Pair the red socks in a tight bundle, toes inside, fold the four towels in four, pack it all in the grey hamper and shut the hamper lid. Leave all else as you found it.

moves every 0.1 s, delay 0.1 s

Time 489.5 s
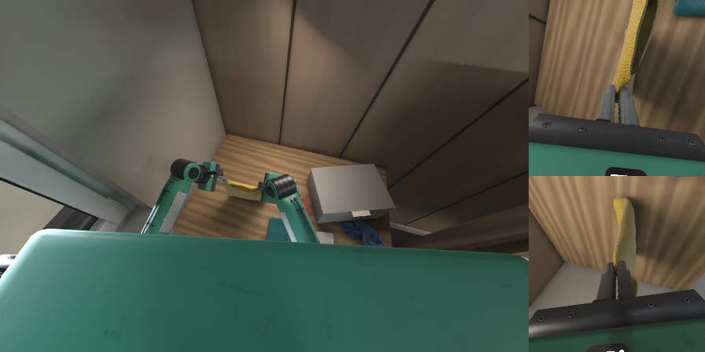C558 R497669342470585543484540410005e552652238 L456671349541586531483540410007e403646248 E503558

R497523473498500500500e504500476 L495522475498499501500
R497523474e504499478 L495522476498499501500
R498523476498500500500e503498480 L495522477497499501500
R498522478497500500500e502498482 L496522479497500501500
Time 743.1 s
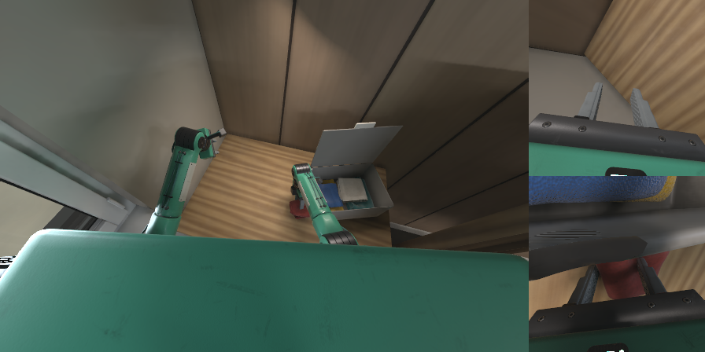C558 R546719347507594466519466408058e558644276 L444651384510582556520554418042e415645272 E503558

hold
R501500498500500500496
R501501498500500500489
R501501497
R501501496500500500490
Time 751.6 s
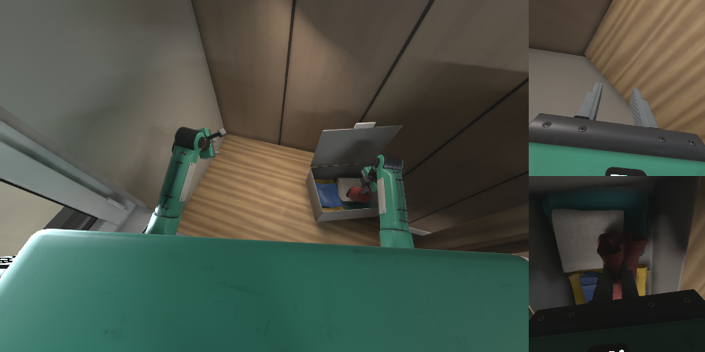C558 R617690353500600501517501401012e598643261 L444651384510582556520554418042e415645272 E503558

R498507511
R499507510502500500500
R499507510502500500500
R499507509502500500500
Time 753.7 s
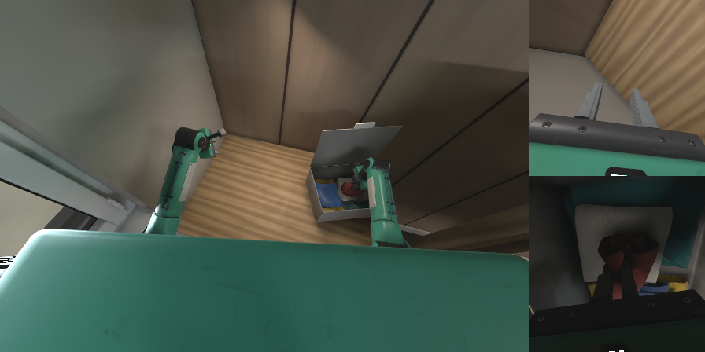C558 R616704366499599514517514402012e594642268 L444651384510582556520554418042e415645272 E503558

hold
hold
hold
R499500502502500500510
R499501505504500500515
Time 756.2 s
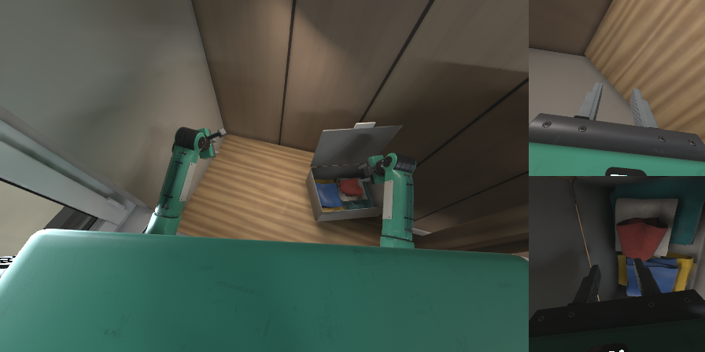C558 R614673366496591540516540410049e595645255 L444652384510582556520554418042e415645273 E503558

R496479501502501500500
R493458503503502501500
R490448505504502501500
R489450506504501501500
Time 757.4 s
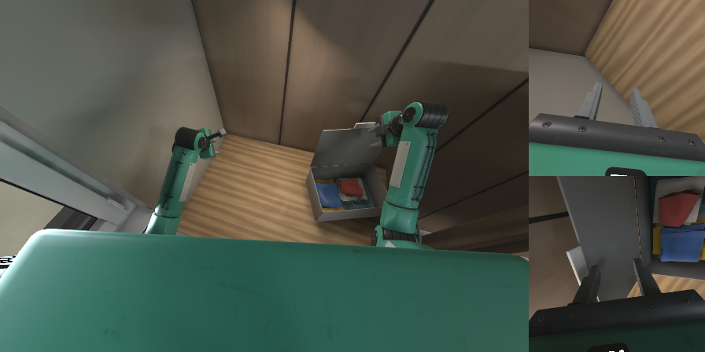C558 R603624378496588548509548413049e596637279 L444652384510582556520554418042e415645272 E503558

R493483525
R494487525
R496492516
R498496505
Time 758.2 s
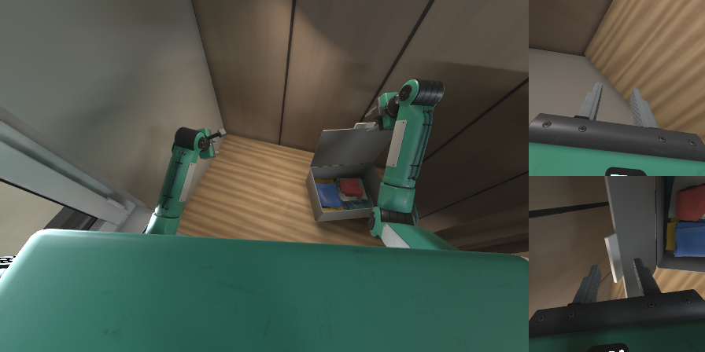C558 R600617389496588548509548413049e594630292 L444651384510582556520554418042e415645272 E503558

hold
hold
R500499498
hold
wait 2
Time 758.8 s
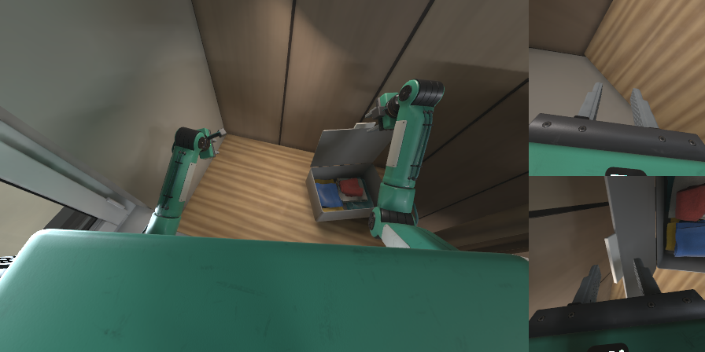C558 R601617388496588548509548413049e594630292 L444651384510582556520554418042e415645272 E503558

R499507503
R499514507500500501497
R499517507
R499514506501500500495
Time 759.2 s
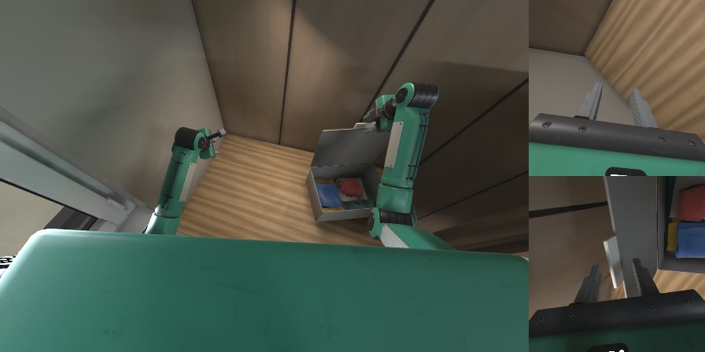C558 R601621391495588548509548413046e594630291 L444651384510582556520554418042e415645272 E503558

R498513505
R498511504500500500494
R499509503
R500506501
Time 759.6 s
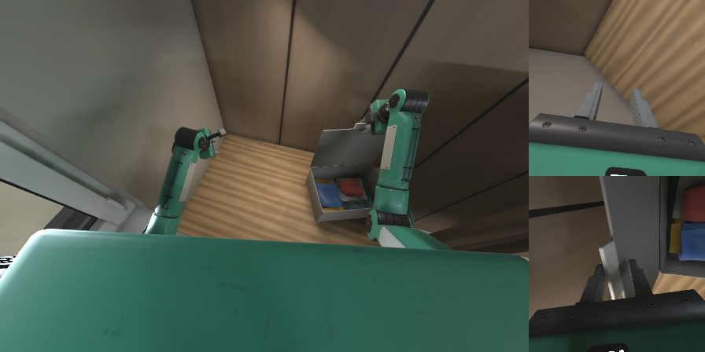C558 R600627393495588548509548413035e592632290 L444651384510582556520554418042e415645272 E503558

R500504497501500500500
R501500493
R501499486502500500500
R501499481502500500497
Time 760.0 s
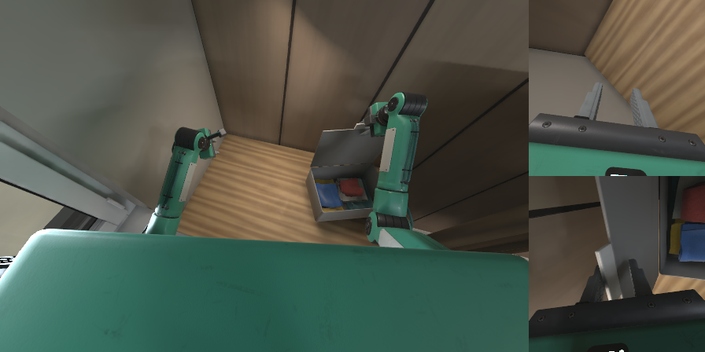C558 R600628392495587549509549413035e592633289 L444652384510582556520554418042e415645272 E503558

R501499478502500500500
R502499478502500500500
R502498477502500500500
R502497475503500500500
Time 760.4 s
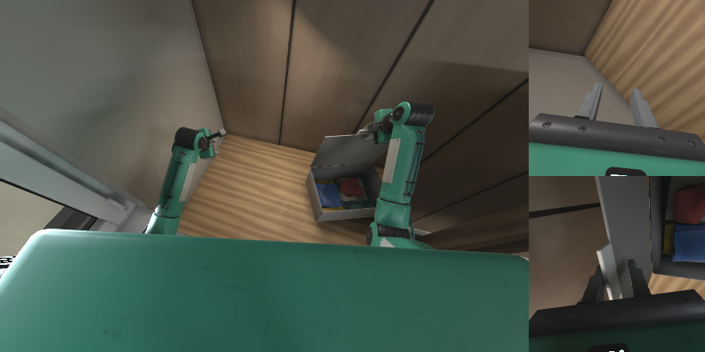C558 R601629383495586552509552415032e593637282 L444651384510582556520554418042e415645272 E503558

R502500472503500500500e503510475
R502504470503500501500e502511471
R503507468503500501500
R502509467504500500500
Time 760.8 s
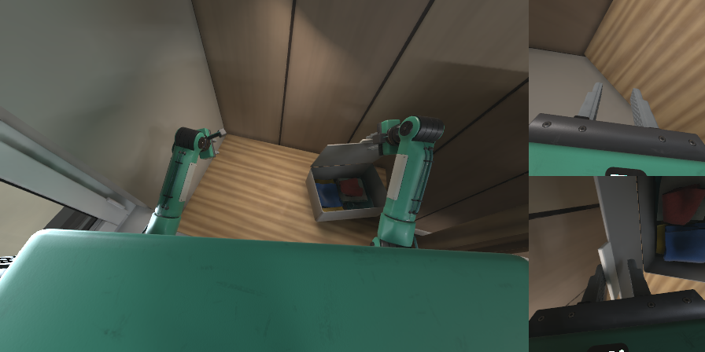C558 R602629372495583555508556417032e593641271 L444652384510582556520554418042e415645272 E503558

R502511467504500500500
R502513467503500501500
R502515468503500501500
R502517469504500500500
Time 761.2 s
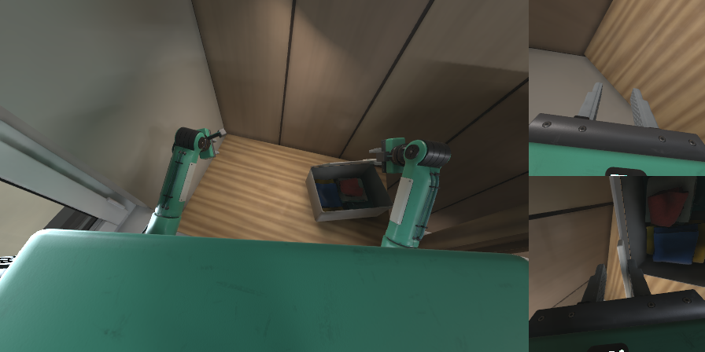C558 R604635359494580560508560420032e592647255 L444652384510582556520554418042e415645272 E503558

R502520470504500500500
R502521472503500500500
R502522473503500500500
R502524474503500500500
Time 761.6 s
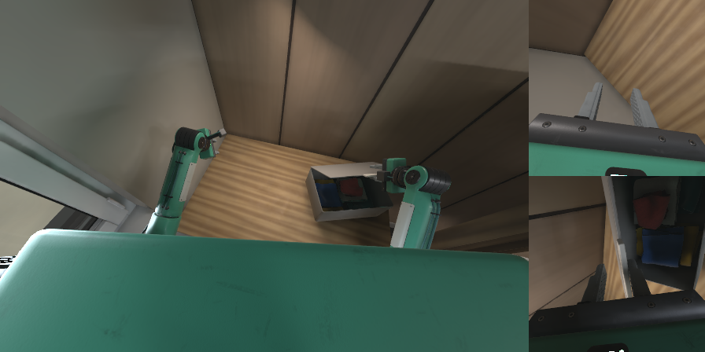C558 R605643347494577564508564424032e587650238 L444652384510582556520554418042e415645273 E503558

R501526476503500501500
R501526478504500501500
R501527479504500500500
R501529481503500500504
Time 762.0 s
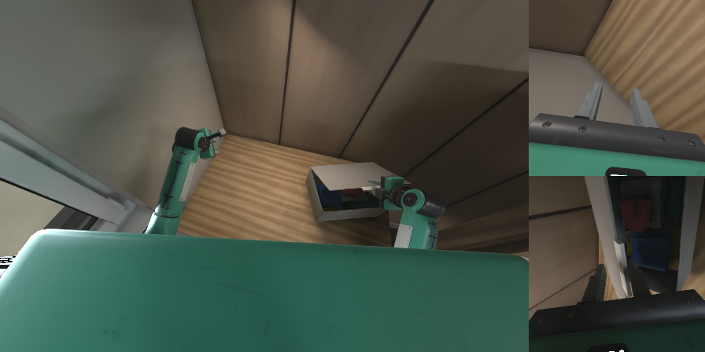C558 R606654338493573568507568427032e581650222 L444652384510582556520554418042e415645273 E503558

R501529484503500500500
R501528486503500500500
R501528487503500500500
R500527489503500500504
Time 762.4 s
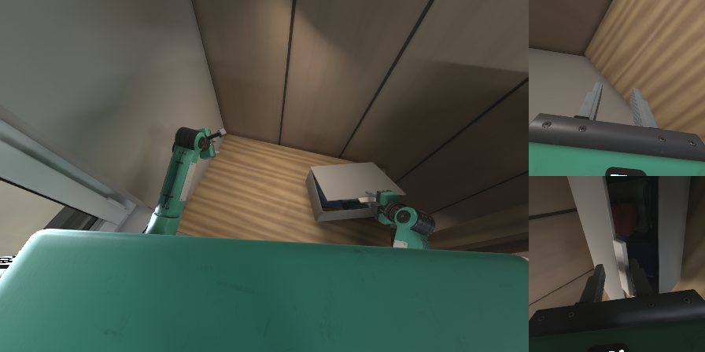C558 R606666332493570571507571430036e576648210 L444652385510582556520554418042e415645273 E503558

R500525492503500500500
R500523493503500500500
R500521495
R500519496502500500500
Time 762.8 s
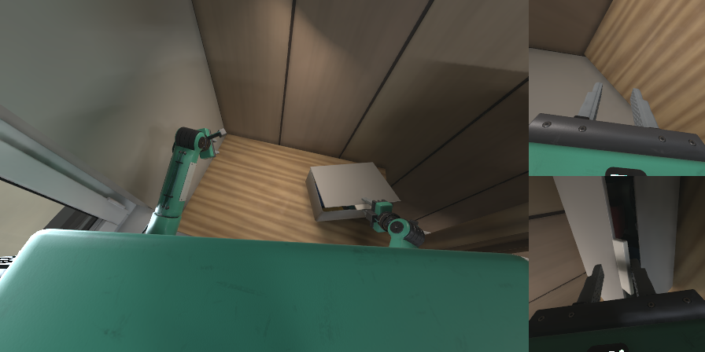C558 R607677329493567574507574433040e572647204 L444652385510582556520554418042e415645273 E503558

R500515497
R500513498502500500503
R500511498
R500510498501500501500
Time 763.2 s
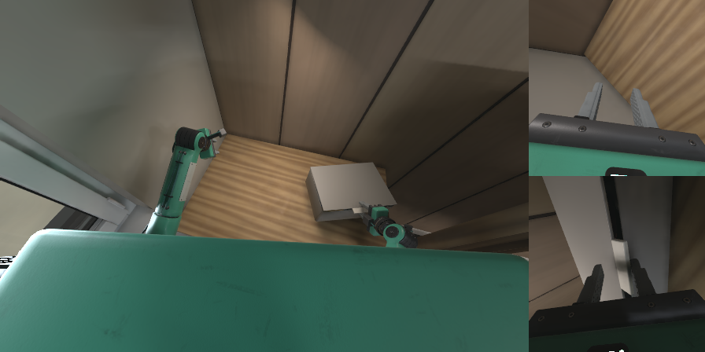C558 R607684328493566575507575435043e571646202 L444652385510582556520554418042e415645273 E503558

R500509499501500501500
R499508499501500500500
R499507499
R499506499501500500500
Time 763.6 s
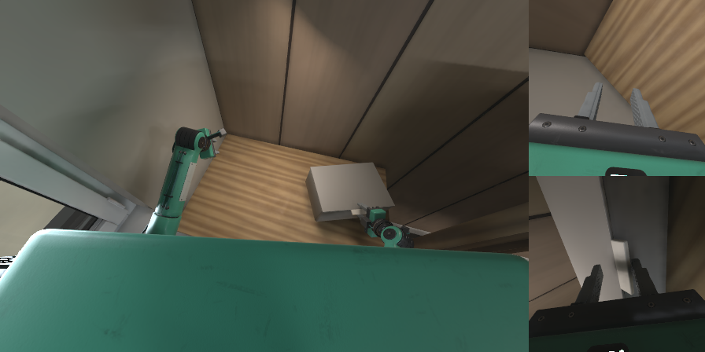C558 R607688328493565576507576436043e571646202 L444652385510582556520554418042e415645273 E503558

R500503499
hold
hold
hold
R500496495500500500503
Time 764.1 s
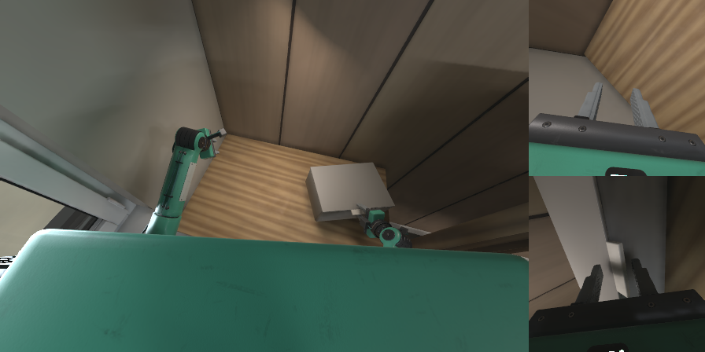C558 R607689328492564576507577436043e571646202 L444652385510582556520554418042e415645273 E503558

R500494491
R501492488
R501490487500500500504
R502488484
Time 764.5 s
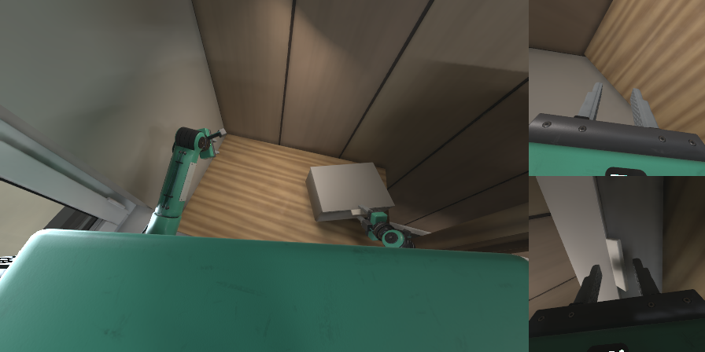C558 R607687325492564576506577436050e571645199 L444652385510582556520554418042e415645273 E503558

R502487482500500500506
R502485481
R501482481500500500516
R500480486497501500500
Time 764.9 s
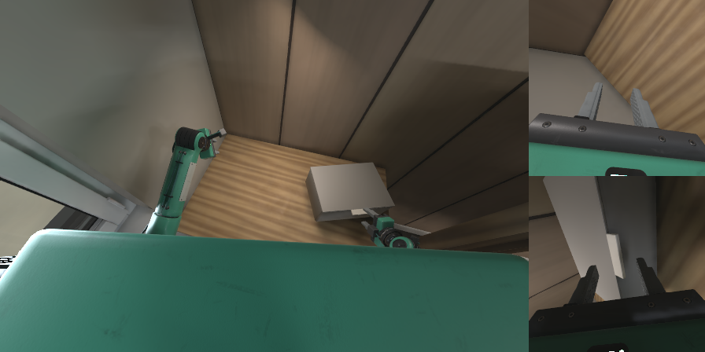C558 R608681318492564576507576436067e571642193 L444652385510582556520554418042e415645273 E503558

R499478491494502501518
R498474495492502501500
R498471496492501501518
R498468497492501501500
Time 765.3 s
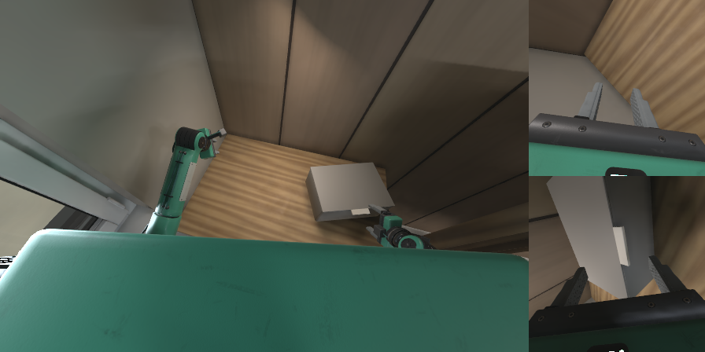C558 R607672314494571570504571429101e571641191 L444652385510582556520554418042e415645273 E503558

R498469498492502501500
R498479498
R499492499
hold
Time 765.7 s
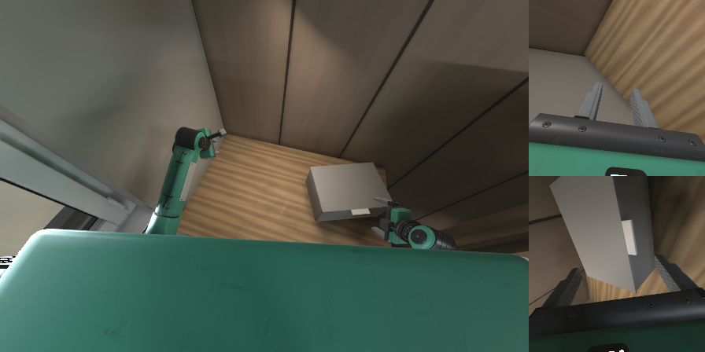C558 R606662314494577564502564423108e575642194 L444652385510582556520554418042e415645273 E503558

hold
hold
R500499499
hold
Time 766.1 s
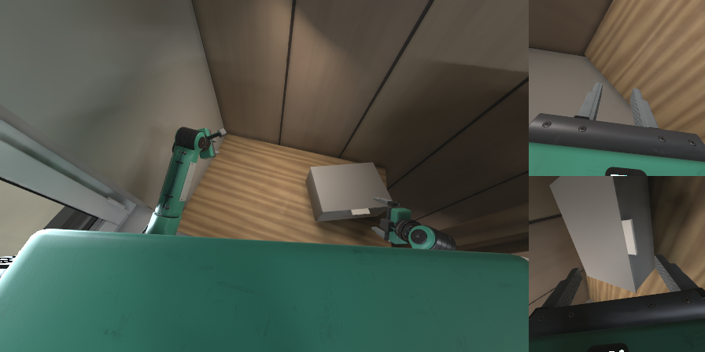C558 R607662314494576564502564423108e576642195 L444652385510582556520554418042e415645273 E503558

hold
hold
hold
hold
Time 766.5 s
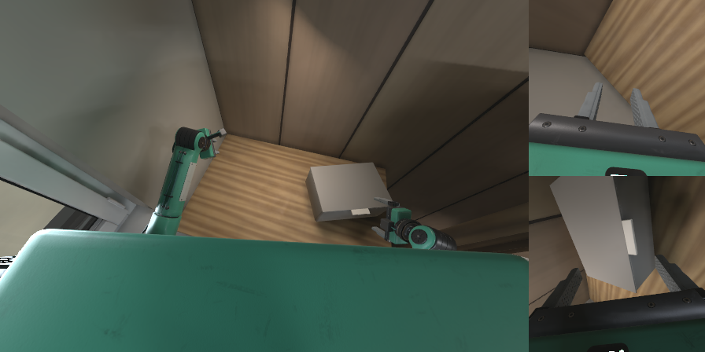C558 R607662314494576564502564423108e576642195 L444652385510582556520554418042e415645273 E503558

done
